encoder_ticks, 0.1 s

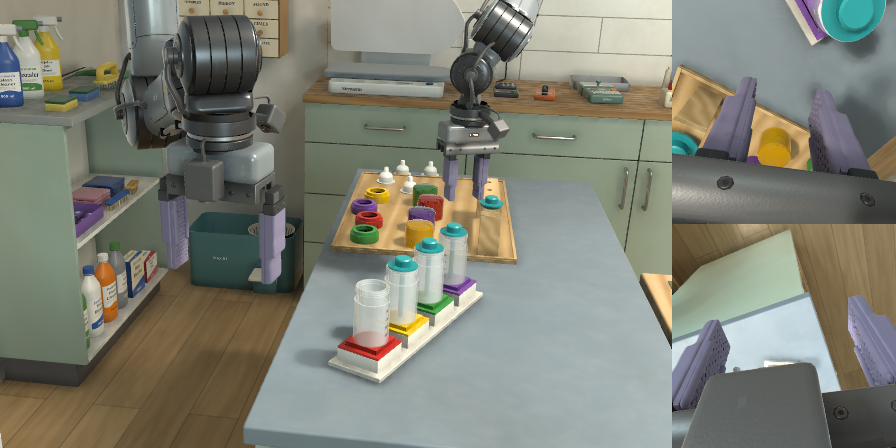R joints 1 1 30 114 0 -115 40, 369 -436 282, 0 0 -100, -94 -35 0, 94. L joints 73 47 -124 120 -52 -32 -63, 271 228 174, 0 0 -100, -63 -78 0, 42. Torso joints 720. Base. Camera 931 -965 605, -58 74 -35, 78 63 2
2063,2059,2386,3341,2053,735,2499,94,2879,2580,635,3411,1452,1685,1331,42,720,0,0,2048

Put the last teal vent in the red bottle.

2062,2060,2386,3342,2053,734,2500,94,2865,2706,639,3424,1488,1685,1199,42,719,0,0,2048
